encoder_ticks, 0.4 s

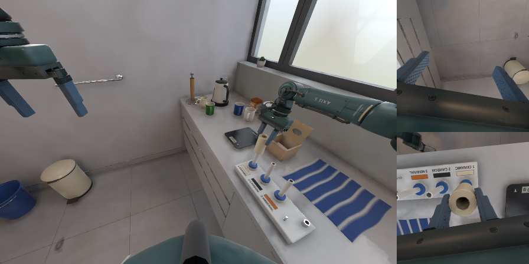R joints 93 45 -98 68 -70 87 -96, 542 -287 227, -12 23 -97, 88 47 0, 40. L joints 143 61 -113 103 -60 108 -138, 379 316 461, 0 0 -100, 0 100 0, 110. Torso joints 464. Base. Camera 116 -1 604, 79 -1 -62, -1 -100 0
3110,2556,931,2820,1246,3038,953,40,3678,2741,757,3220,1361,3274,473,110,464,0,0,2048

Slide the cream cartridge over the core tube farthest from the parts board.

3060,2549,926,2809,1231,2990,937,30,3678,2741,757,3220,1361,3274,473,110,464,0,0,2048
